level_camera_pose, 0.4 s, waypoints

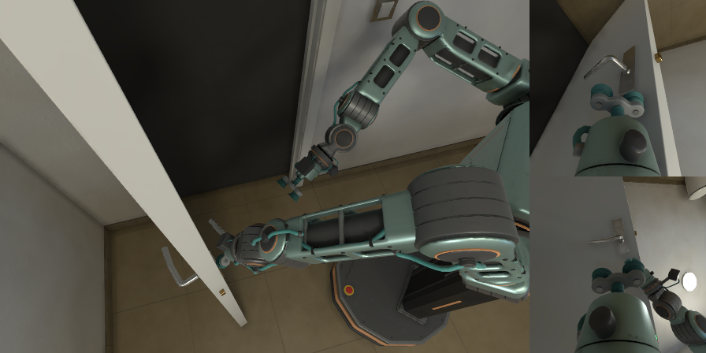R 53 725 369, -70 47 -54, 62 1 -79, 40. L -93 745 217, -44 88 19, -40 0 -92, 40. Camera 1854, 0 87 49, 100 0 0
R513681342430547446562501421040 L477686304456588519460500408040

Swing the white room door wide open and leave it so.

L469686299454587518464500407040
